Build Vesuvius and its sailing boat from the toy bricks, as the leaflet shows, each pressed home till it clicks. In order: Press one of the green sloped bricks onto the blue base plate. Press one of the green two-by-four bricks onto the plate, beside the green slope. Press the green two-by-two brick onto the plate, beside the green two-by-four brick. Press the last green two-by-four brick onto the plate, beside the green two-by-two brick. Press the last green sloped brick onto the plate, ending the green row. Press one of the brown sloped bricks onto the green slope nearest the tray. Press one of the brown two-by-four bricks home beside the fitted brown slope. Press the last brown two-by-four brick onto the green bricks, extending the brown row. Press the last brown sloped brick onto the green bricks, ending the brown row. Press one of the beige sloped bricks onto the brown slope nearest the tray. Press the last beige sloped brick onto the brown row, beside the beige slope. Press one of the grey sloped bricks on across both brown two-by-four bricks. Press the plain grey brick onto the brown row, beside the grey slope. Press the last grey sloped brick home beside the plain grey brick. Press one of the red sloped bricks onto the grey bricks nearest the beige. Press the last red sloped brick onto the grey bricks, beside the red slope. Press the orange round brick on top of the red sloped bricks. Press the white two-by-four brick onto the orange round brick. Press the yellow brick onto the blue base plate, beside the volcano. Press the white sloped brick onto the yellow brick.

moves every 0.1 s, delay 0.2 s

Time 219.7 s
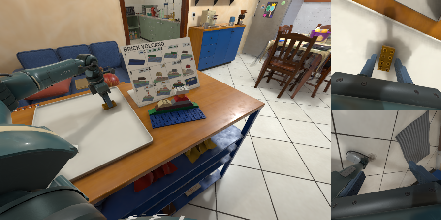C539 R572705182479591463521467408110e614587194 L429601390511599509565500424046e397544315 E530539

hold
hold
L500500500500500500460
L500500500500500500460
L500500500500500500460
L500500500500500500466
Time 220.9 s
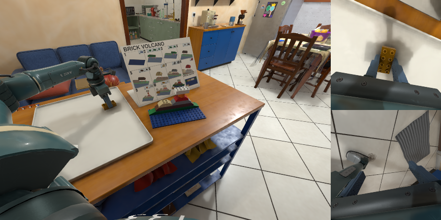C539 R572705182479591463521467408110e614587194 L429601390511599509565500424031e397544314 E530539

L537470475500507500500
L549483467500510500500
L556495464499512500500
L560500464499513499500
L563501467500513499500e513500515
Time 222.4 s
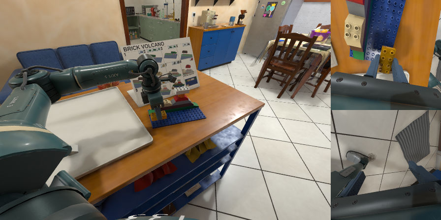C539 R572705182479591463521467408110e614587194 L494595359514599505527501404031e416546329 E530539

hold
L498504500
L498508499
L498512499
L499512500
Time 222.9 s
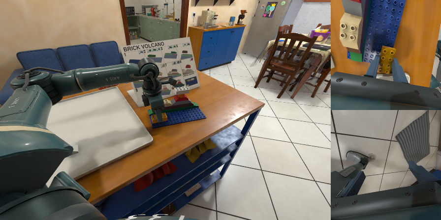C539 R572705182479591463521467408110e614587194 L494596359514599505527501404031e416546329 E530539

L500511500
L500509500
hold
L500502500
hold
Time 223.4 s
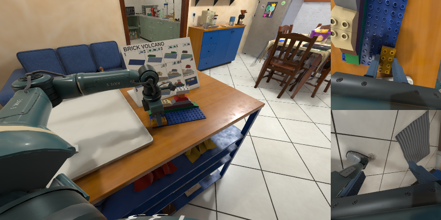C539 R572705182479591463521467408110e614587194 L494601359514599505527501404031e416548329 E530539

hold
L500507500
L500511500499500501500
L500516500
L500520500
L500518500
L500517500
L500513500
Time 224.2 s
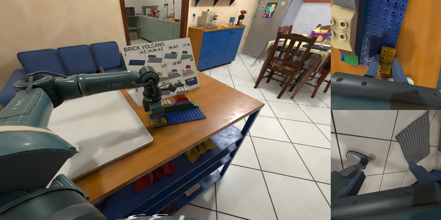C539 R572706182479591464521468408110e614588195 L494603359514599505527501404031e416549330 E530539

L499509500
L499505500
L499502500
L499501500
hold
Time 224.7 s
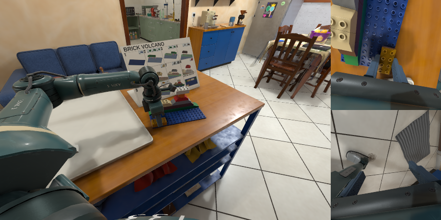C539 R572705182479591463521467408110e614587194 L494602359514599505527501404031e416548329 E530539

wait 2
L500501499499500500516
hold
L500500500
hold
L500498500
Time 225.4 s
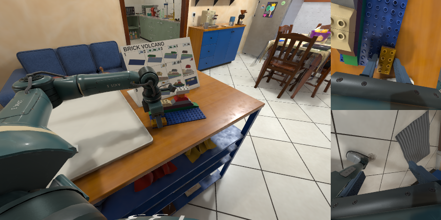C539 R572705182479591463521467408110e614587194 L494603358514599504527500404047e416548329 E530539

L500489500
L498477499
L488465495500499501500
L474461489500498502500
L457470481499497502500
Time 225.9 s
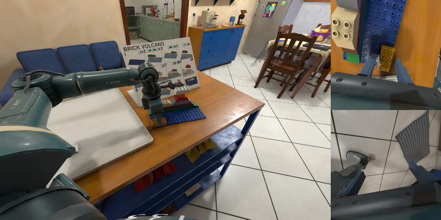C539 R572705182479591463521467408110e614587194 L493598358514599504527500404047e415547329 E530539

L445483475498496503500
L438493472498495503500
L437498471498495504500
L436500471498495504500
L437500471498495504500
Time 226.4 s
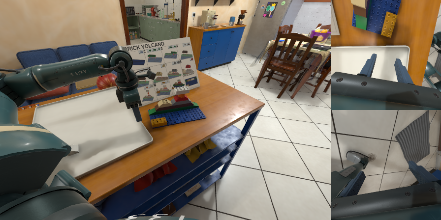C539 R572705182479591463521467408110e614587194 L468585347510599504534500406047e393541310 E530539

L436500471498494504500e468493437
L437501471498495504500
L442503473498496503500
L447505476498496503500
L457509481
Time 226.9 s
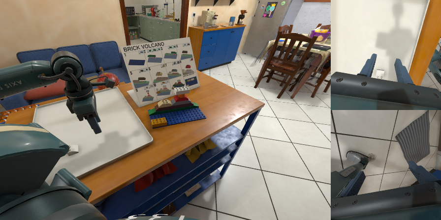C539 R572705182479591463521467408110e614587194 L435586332503600502542500409047e378537277 E530539

L468514486499498502500e498498467
L481516491e499500480
L491514496e500502492
L496508498e500499496
Le500500499
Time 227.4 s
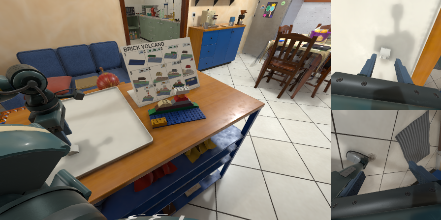C539 R572705182479591463521467408110e614587194 L418591324501600500546500411047e376535261 E530539

hold
hold
L499508500
L498515500
L498520500500499500500
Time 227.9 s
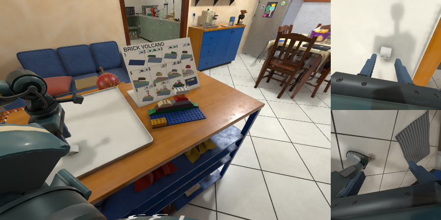C539 R572706182479591463521467408110e614587194 L417593324500600500546500411047e376536260 E530539

L499521500
L500517500
L500512500
L500506500
hold
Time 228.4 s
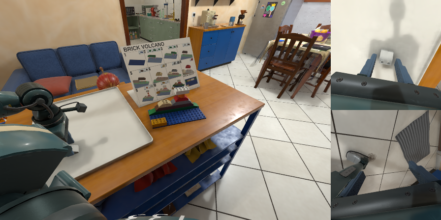C539 R572706182479591463521467408110e614587194 L417603324500600500546500411047e376535261 E530539

hold
L500500500500500500493
hold
L500500500500500500493
L500500500500500500493
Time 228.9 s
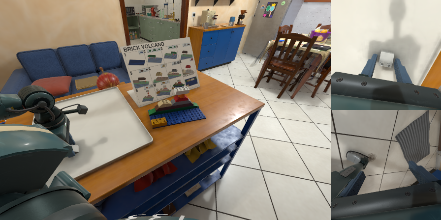C539 R572706182479591463521467408110e614587194 L417604324500600500546500411040e376535262 E530539

L500500500500500500493
L500500500500500500493
hold
hold
L500498500500500500493
L500488500
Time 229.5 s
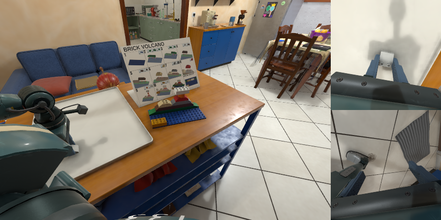C539 R572706182479591463521467408110e614587194 L417604324500600500546500411031e376535262 E530539

L502476501e500504498
L510462505500501500500
L522456511500502500500
L540465518500503500500
L554479524500504500500
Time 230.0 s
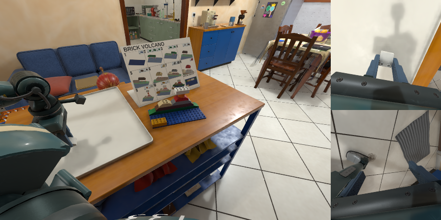C539 R572705182479591463521467408110e614587194 L421590326500600500545500411031e376536265 E530539

L562491528500505500500
L563498529500506499500
L564500529501506499500
L563500529501506499500
L563501528501505499500
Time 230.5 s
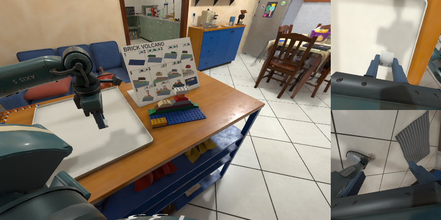C539 R572705182479591463521467408110e614587194 L448584338500600500538500407031e383538294 E530539

L563501528501505499500e550506553
L560502526501505500500
L554504525501504500500
L543510520501503499500
L532515515
